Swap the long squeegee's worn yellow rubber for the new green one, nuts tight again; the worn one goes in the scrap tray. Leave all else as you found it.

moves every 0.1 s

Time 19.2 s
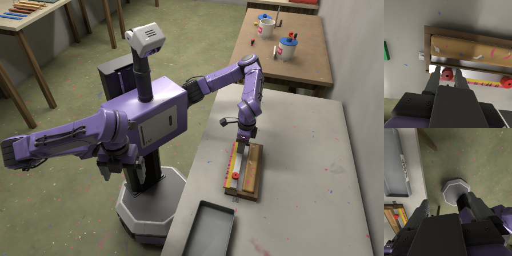C545 R452662358500600500400500508094e377645369 L553706427500600500461500408036e568657509

L500500500500541500500
hold
L500500500
hold
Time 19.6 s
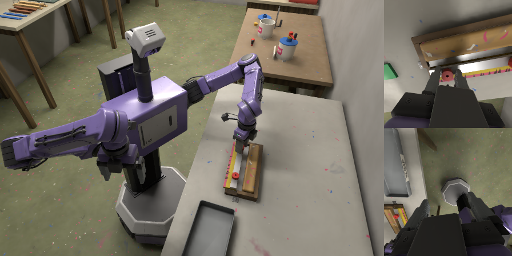C545 R452662358500600500400500508094e377645369 L553706427500600500438500421036e567656509

hold
L500500501500500500464
hold
hold
L500500500
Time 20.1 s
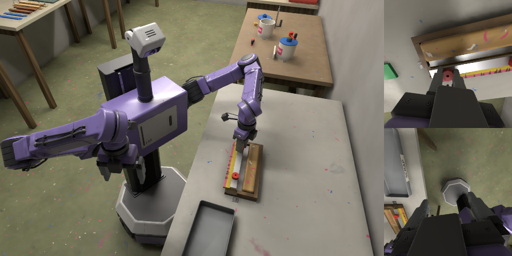C545 R452662358500600500400500508094e377645369 L553706427500600500438500421025e567656510

L500500500500496500500
L500500500500477500500
L500500500500454500500
L500500500500436500500
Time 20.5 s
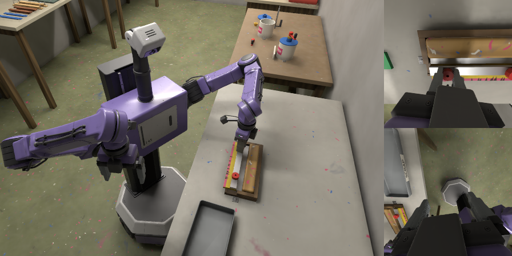C545 R452662358500600500400500508094e377645369 L553706427500600500463500407025e567656509

L500500501500428500500e503506499
L500500501500425500500
L500500500500424500500
L500500500500424500500
